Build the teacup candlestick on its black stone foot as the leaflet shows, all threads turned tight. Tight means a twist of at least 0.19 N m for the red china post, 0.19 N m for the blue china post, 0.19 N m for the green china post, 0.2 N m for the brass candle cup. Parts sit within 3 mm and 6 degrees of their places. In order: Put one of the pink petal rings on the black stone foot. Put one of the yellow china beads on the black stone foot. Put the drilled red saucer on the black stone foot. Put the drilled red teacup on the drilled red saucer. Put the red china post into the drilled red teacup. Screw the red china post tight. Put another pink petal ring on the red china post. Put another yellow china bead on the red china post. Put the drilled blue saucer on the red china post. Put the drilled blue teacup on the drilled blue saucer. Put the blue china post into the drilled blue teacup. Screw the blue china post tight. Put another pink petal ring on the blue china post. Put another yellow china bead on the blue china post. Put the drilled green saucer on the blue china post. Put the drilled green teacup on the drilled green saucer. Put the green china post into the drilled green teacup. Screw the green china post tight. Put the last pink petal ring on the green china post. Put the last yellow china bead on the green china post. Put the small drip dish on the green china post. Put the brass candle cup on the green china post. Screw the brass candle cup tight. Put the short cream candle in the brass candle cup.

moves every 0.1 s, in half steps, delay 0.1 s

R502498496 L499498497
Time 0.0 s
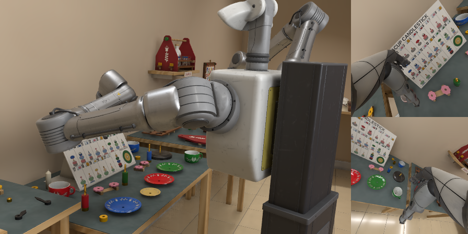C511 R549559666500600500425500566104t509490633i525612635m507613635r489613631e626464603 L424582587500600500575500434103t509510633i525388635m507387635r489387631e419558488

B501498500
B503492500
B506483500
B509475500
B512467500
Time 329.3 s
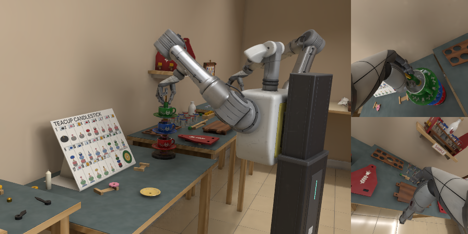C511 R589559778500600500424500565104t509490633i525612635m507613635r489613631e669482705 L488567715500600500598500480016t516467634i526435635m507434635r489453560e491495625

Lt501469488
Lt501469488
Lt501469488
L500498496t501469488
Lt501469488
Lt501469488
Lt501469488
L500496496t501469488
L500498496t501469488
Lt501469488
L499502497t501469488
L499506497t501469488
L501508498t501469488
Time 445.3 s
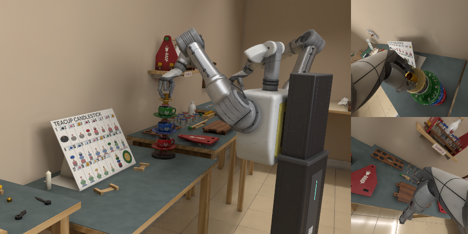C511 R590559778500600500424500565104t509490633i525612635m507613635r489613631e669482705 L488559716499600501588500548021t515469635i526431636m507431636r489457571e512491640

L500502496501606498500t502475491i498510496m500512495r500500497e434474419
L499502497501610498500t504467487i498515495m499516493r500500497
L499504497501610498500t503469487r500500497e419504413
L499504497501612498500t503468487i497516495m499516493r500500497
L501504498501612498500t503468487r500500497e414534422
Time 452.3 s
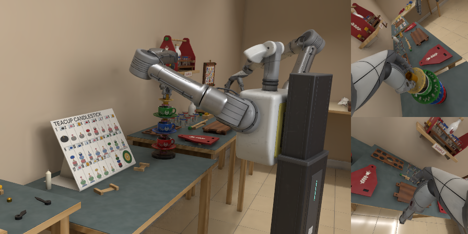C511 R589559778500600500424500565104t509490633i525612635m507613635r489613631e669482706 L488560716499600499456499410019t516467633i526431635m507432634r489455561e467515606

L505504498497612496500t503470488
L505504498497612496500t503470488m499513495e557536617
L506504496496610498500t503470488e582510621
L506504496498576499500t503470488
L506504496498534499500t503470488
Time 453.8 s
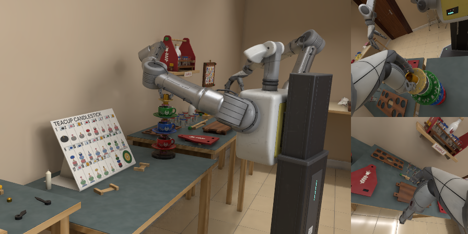C511 R589559778500600500424500565104t509490633i525612635m507613635r489613631e669482705 L488560716499600499404499471025t515472634i526430635m506431635r488454560e476527631

L501498494501390498500t500502499e459456396
L502498496503388499500i500498500
L502498496503390499500t500501500m500498500r500501503
L502498496503392499500t500501501i500499500r500501506e522412448
L500498496503394499500t500500501
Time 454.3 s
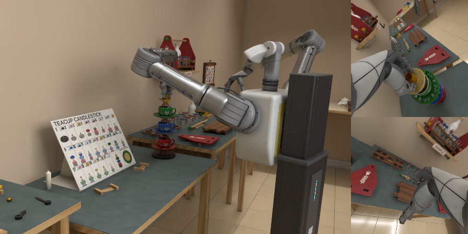C511 R590559778500600500424500565104t509490633i525612635m507613635r489613631e669482705 L488560716500600498471498404030t515473633i526427635m506427635r488454562e468513607

L500498496504394500500m501499501r501501506
L499498497504392502500r501501505e556432522
L498498499502390501500r501501504
L500496500502388501500r500501503e571450563
L499498497501388503500
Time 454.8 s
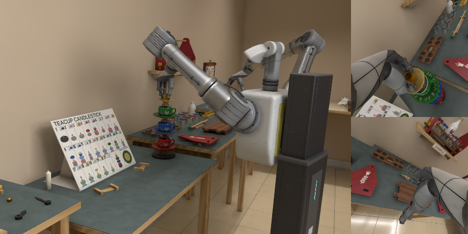C511 R589559778500600500424500565104t509490633i525612635m507613635r489613631e669482705 L488560716503600500563498422031t515473634i526426635m507425636r490456570e481493607

L499496497498388504500e585472588
L499496497498388504500
L499496497499388502500e586504596
L500498496499390502500
L502498496499390502500
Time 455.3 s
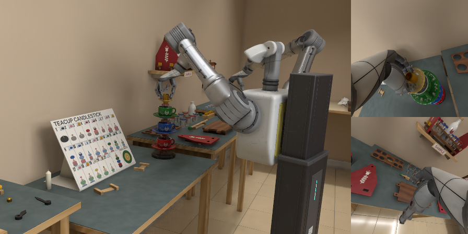C511 R589559778500600500424500565104t509490633i525612635m507613635r489613631e669482705 L488560716501600502599498511031t515473634i526426635m507425636r489457571e501487628

L504498497497410501500
L504498497497450501500
hold
hold
hold
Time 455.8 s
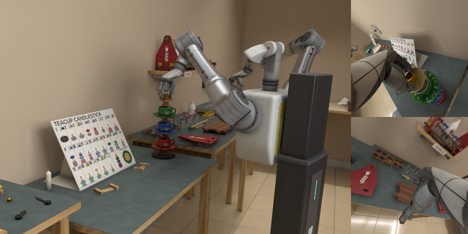C511 R589559778500600500424500565104t509490633i525612635m507613635r489613631e669482705 L488560716500600502581499559031t515473634i526426635m507425636r489457571e511494642

hold
L499498497m500502500
L499496497500502500500t501496501i500503501m500505500
L500496496500508500500t501493501i500507501m500509500
L500498496500522500500t502490500i500510500m500506500e498490490
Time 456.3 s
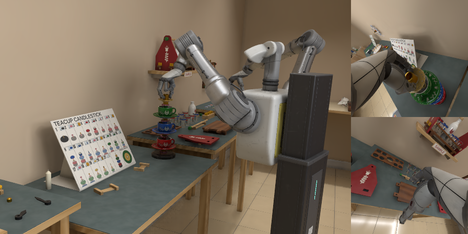C511 R589559778500600500424500565104t509490633i525612635m507613635r489613631e669482705 L488559716500600501582499558027t515472634i526427636m507429636r489457571e511494642

L499500497500556500500t500498500i500506500m500501500
L499500497500590500500t501492498i499504499m500504498
L500502496502606501500t502480494i498509497m499510496r500500497
L499504497503610499500t504468488i497515494m499516493e425486414
L501504498501610498500t504466486i497516494m499516493r500500497
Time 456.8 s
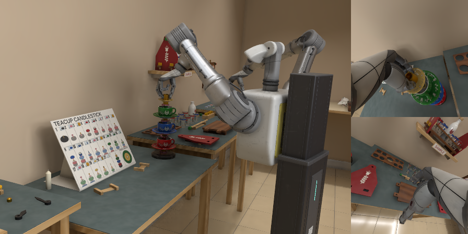C511 R589559778500600500424500565104t509490633i525612635m507613635r489613631e669482705 L488560716500600501600500494020t515469635i526432636m506432635r489457570e502488629

L501504498501610498500t504466486i497517494m500516493r500500497
L499506497501612498500t504467487r500500497e416536423
L499506497501610498500t503467487r500500497
L501504498501608498500t503467487r500499497
L501506498500606496500t503467487r500499497
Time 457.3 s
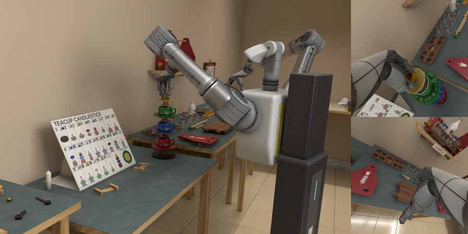C511 R589559778500600500424500565104t509490633i525612635m507613635r489613631e669482706 L488560716500600500549500413019t516468634i526432636m507432635r489457565e482492608

L503506499500606496500t503467487r500499497e438588486
L503504499499606497500t503467486r500499497e437620513
L501506498499606497500t503467486
L501506498499608497500t503466486r500499499
L504504497499612497500t503466486r500498499
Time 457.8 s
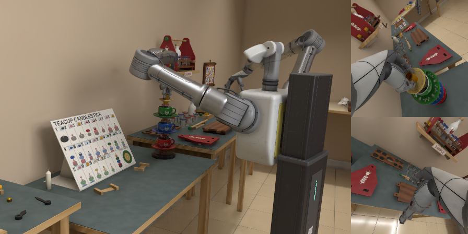C511 R589559778500600500424500565104t509490633i525612635m507613635r489613631e669482706 L488560716499600499456499410019t515468634i526432636m507433635r489455561e467515606

L504504497497612496500t503466486
L504506497496612498500t503466486e556536619
L504506497496608498500t503466486e580510624
L505504496496576498500t503467486
L505504496496534498500t503467486
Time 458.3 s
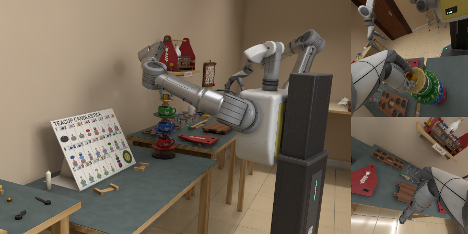C511 R590559778500600500424500565104t509490633i525612635m507613635r489613631e669482705 L488560716500600500401500486019t515468634i526432636m507433635r489453560e476527631

Lt503466486
Lt503466486
Lt502471489i498513495m499513494
Lt501487497i499506498m500506498
L502500496497498501500t500501500i500499500m501500500
L502498496498488499500m500499500
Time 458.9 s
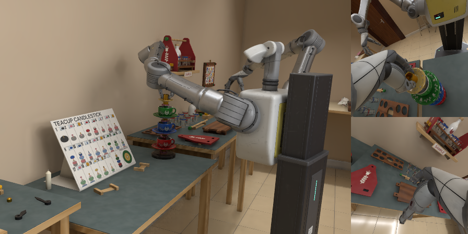C511 R589559778500600500424500565104t509490633i525612635m507613635r489613631e669482705 L488560716500600499400500494020t515469634i526433635m506433635r489453560e480527636

L502500496500476500500i500499500m500499500
L500500496500446500500t500499500i500499500m500499500e459492443
L500498496500414500500t500501500i500498500m500498500
L501498494501394498500t499504499i499494500m500494500r500501502
L501498494503390499500i499494500m500493500r500503506e462456399
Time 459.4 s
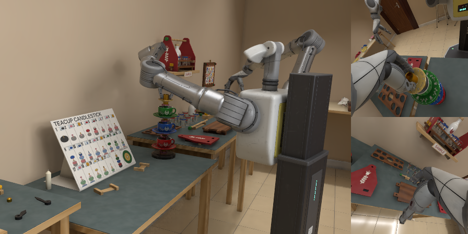C511 R589559778500600500424500565104t509490633i525612635m507613635r489613631e669482705 L488560716499600498410498457025t515472635i526430636m507430635r489453560e472525624

L502498496503390499500t500502500i500496500m500496500r500503507
L504496497503390499500r500502507e510416433
L502498496503392499500t500499500r500501505
L500496496503394499500r500500504
L499498497503394499500t500499500
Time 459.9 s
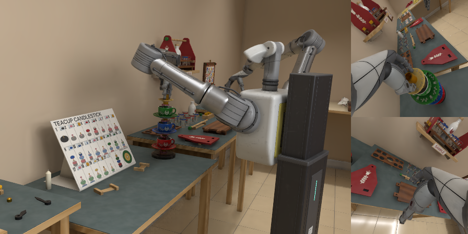C511 R590559778500600500424500565104t509490633i525612635m507613635r489613631e669482705 L488560716501600498487498401033t514475634i526425636m507425635r489457569e470507604

L499498497502392501500e556436531
L501498498501390503500
L501496498501390503500
L498496499501388503500e580464581
L498496499501388503500
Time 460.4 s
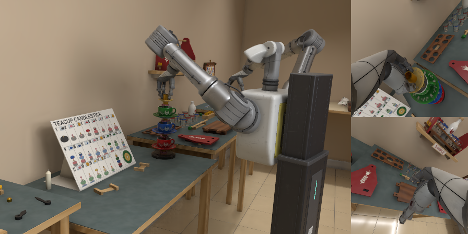C511 R589559778500600500424500565104t509490633i525612635m507613635r489613631e669482705 L488560716503600500574498433032t515474634i526425636m507425635r489456571e484491612

L499496497498388504500
L500498496496388503500e585508597
L502496496497390501500
L504496497499392502500
L502498496498422504500
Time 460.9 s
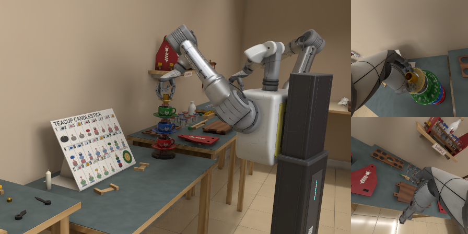C511 R589559778500600500424500565104t509490633i525612635m507613635r489613631e669482705 L488560716501600502596498527032t515474634i526425636m507425635r489456571e504490633

L502498496496464503500
hold
L503498495500498500500
L502498496
Lt500499500i500501500m500501500
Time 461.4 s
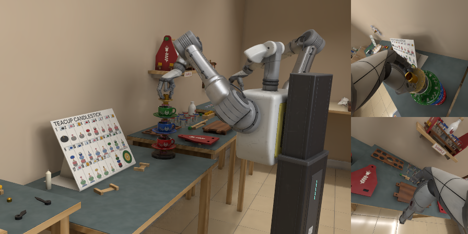C511 R589559778500600500424500565104t509490633i525612635m507613635r489613631e669482705 L488560715500600501581500559032t515474634i526425636m507425635r489456571e510494642

Lt501496500i500505500m500504500
L501496498500502500500t501492500i500508500m500508500
L500496496500506500500t502490500i500511500m500510500
L500496496500514500500t501496500i500506500m500505500
L500498496500544500500t501492497i499504498m500503498r500500499e485480472
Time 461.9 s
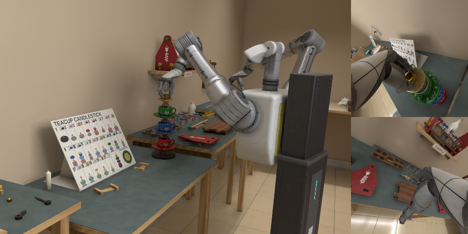C511 R589559778500600500424500565104t509490633i525612635m507613635r489613631e669482705 L488560716500600501582500557022t515469635i526431636m507431636r489456571e510494641

L499500497500582500500t502479492i498509496m499508495r500500497
L500502496500604500500t504468487i497514494m499514493
L500502496503610499500t503468487i497515494r500500497e427484415
L499502497503610499500t503469488i497516495m500515494r500500497
L499502497501610498500t503469488r500500497
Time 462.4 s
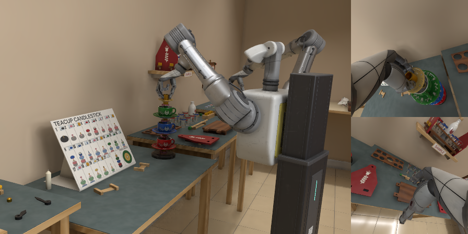C511 R590559778500600500424500565104t509490633i525612635m507613635r489613631e669482705 L488560716500600500599500490019t516468634i526432635m506432635r489456568e499488626

L501504498501612498500t503469488r500500497e415532420
L501504498501612498500t503469488r500499497
L501504498501610498500t503469488r500499497
L501504498500606496500t503469488i497516494r500499497e441556461
L501504498500606496500t503469487e443574480
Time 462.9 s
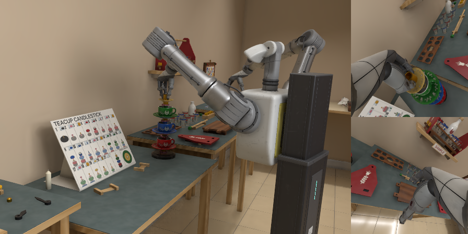C511 R589559778500600500424500565104t509490633i525612635m507613635r489613631e669482706 L488560716500600500545500411019t516467634i526432636m507432635r489455563e478495606

L503504499501606498500t503469488r500499498e435616505
L501504498501606498500t503469488
L499504497499608497500t503469488m499514494r500499499
L503504499499610497500t503468488i498515495
L503504499497612496500t503468488
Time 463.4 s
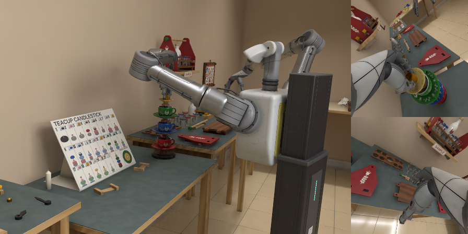C511 R589559778500600500424500565104t509490633i525612635m507613635r489613631e669482706 L488560716499600499452499412019t516468634i525432635m507432635r489454560e466518609

L504504497496612498500t503468488
L504504497498612499500t503468488e574518623
L505504496498588499500t503468487
L505504496496546498500t502469487
Lt502468487
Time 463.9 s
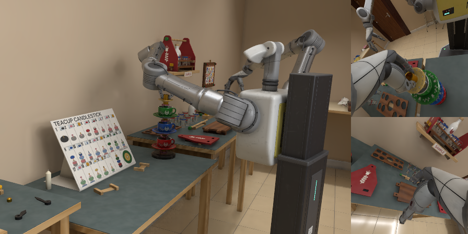C511 R589559778500600500424500565104t509490633i525612635m507613635r489613631e669482705 L488560716499600500401499488019t515468634i526433635m506433635r489454560e478527634

Lt502468488
Lt502468488
L505502496t501483495i499507497m500507497
L504500497500498500500t500500499i500500501m500501500
L504498497500492500500t500501500i500499500m500499500
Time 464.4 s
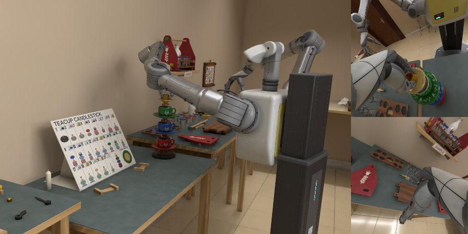C511 R589559778500600500424500565104t509490633i525612635m507613635r489613631e669482705 L488560716500600499400500493020t515469634i526433635m506433635r489454560e480527636

L502498496500482500500
L502498496500456500500t500499500i500499500m500499500e466494456
L500498496500422500500t500499500i500498500m500498500
L499498493501400498500t500502499i500494500m500495500r500500501e443474401
L499498493501392498500t500503499m500495500r500502505
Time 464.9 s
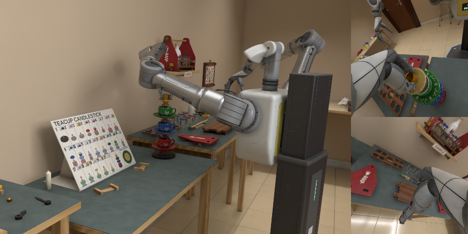C511 R589559778500600500424500565104t509490633i525612635m507613635r489613631e669482705 L488560716499600498412498453025t515472634i526430636m506430635r489454560e473526626

L502498496503390499500t500502500r500501506
L503498499503390499500m500498500r500501506e500424426
L501498498503390499500r500501506
L500496496503394499500t500499500i499500500
L500498496504394502500r500501503
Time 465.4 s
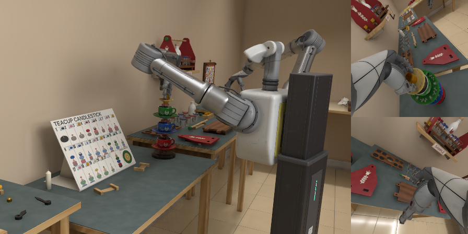C511 R590559778500600500424500565104t509490633i525612635m507613635r489613631e669482705 L488560716501600498490498400032t514474634i526425635m506426635r489456569e469509605

L500498496504392502500e553434520
L499496497502390501500r500500501
L498496499501390503500e568452564
L498496499501388503500
L501496498501390503500e583472588
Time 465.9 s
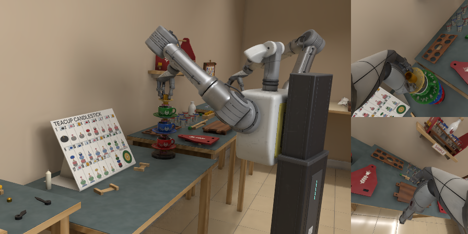C511 R589559778500600500424500565104t509490633i525612635m507613635r489613631e669482705 L488560716502600501577499436032t515474634i525425635m506425635r489456571e483493611

L499496497498390504500
L499496497498388504500
L500496496499388502500e580516597
L502498496497390501500
L504496497497410501500
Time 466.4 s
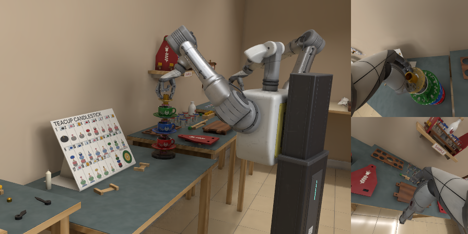C511 R589559778500600500424500565104t509490633i525612635m507613635r489613631e669482705 L488560716501600502595498531032t515474634i525425635m506425635r489456571e503490632

L502498496497452501500
hold
L501496494499498502500
hold
hold
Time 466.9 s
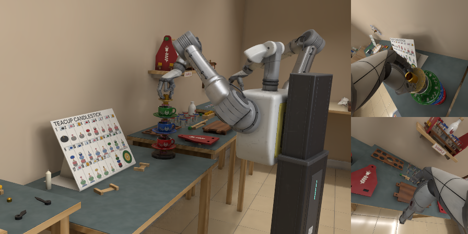C511 R589559778500600500424500565104t509490633i525612635m507613635r489613631e669482705 L488560715500600501581499559032t515474634i525425635m506425635r489456571e510494641

Lt500497500i500503500m500502500
L499498497500502500500t501494500i500506500m500506500
L499496497500510500500t501491500i500509500m500509500
L500496496500522500500t501492500i500505500
L500500496500556500500t501490497i499505498m500502498r500500499
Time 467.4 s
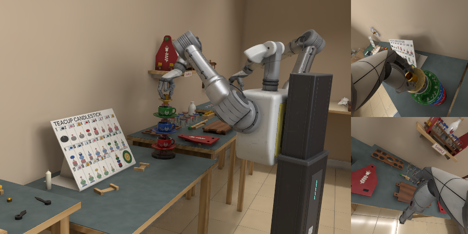C511 R589559778500600500424500565104t509490633i525612635m507613635r489613631e669482705 L488560716500600501584500554022t515469635i526430636m506431635r489456571e509494641

L499502497500588500500t502478492i498510496m500507496r500500497e452470435
L499502497503606499500t503469487i498515494m500512493
L499502497503610499500t503471488m500512495r500500497
L499502497501612498500t503470488i498516494m500514494r500500497e419506413
L499504497501612498500t503470488i497516495m499514495r500500497
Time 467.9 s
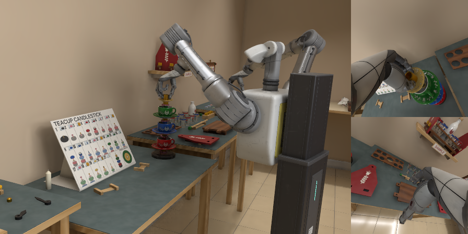C511 R589559778500600500424500565104t509490633i525612635m507613635r489613631e669482705 L488560716500600501597500474019t516467633i526431635m507431634r489456568e496489625

L501504498501612498500t503470488r500500497e420534423
L501504498501610498500t503470488m499513495r500499497
L501504498501610498500t503470488r500499497
L501504498501610498500t503470488r500499497
L502504501501610498500t503470488e443586489
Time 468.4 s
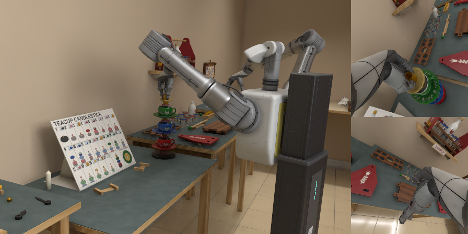C511 R589559778500600500424500565104t509490633i525612635m507613635r489613631e669482706 L488560716500600499530499405019t516467634i525431635m506432634r489455563e477497606

L500504500499608497500t502470488r500499498
L501504498499608497500t502470488
L503504499499610497500t502469488r500498499
L503504499499612497500t502469488
L503504499497610496500t502469488
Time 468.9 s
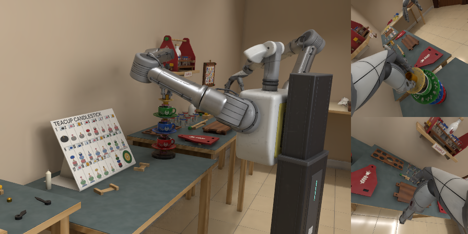C511 R589559778500600500424500565104t509490633i525612635m507613635r489613631e669482705 L488560716499600499437499422019t516467634i525431635m506432634r489454560e467518610

L505504498497586496500t502469488
L505504498499556497500t502470488e534514565
L505504496498542499500t502469488
L505504496497538501500t502469488
L504504497497538501500t502469488e538500549
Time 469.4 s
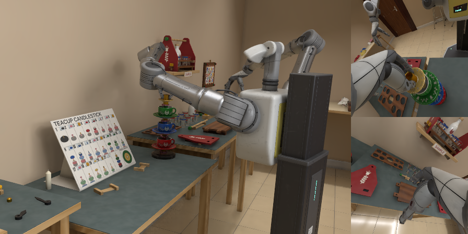C511 R589559778500600500424500565104t509490633i525612635m507613635r489613631e669482705 L488560716500600499404500473019t516468634i525432635m506432634r489453560e474527628

L504504497498536499500t502469488
L505504496498524499500t502469488
Lt502469488
Lt501469488
Lt501469488
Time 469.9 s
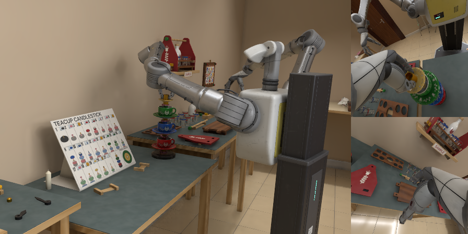C511 R589559778500600500424500565104t509490633i525612635m507613635r489613631e669482705 L488560716500600499400500494019t516468634i525432635m506432634r489453560e480527636

Lt501475491i499512496m500509496
L506502496t500490498i500505499m500504499
L504498497500498500500t500501500i500499500m500499500
L504498497500488500500
L504500497500474500500i499498500m500499500
L502498496500444500500t500499500m500499500e460490441
L500498496500412500500t500500499i500497500m500497500
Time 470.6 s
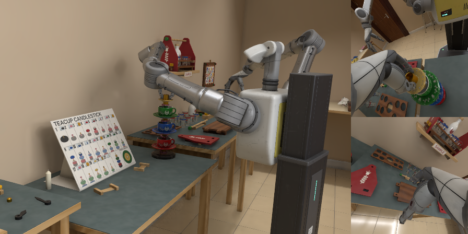C511 R589559778500600500424500565104t509490633i525612635m507613635r489613631e669482705 L488560716499600499402499480024t515472634i525430635m506431634r489453560e478527633

L501498494501396498500t500502499i500496500m500496500e449466398
L501498494503392499500i500497500m500497500
L502496496503392499500e489432416
L501498498503394499500i500499500m500499500r500502504
L499498497503394499500t500500501m501498501r500503507
